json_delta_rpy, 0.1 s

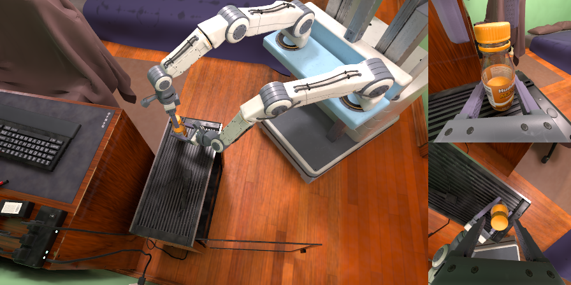R 873 -180 696, 0 0 -100, -28 -96 0, 65. L 880 -195 588, 46 -83 -31, -88 -48 0, 54. Camera 985 406 1568, -19 -41 -89, -84 53 -6

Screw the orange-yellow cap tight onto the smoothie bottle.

{"right": {"position": {"x": 0.1, "y": 0.0, "z": -0.4}, "grip": 0.31}, "left": {"grip": 0.54}}
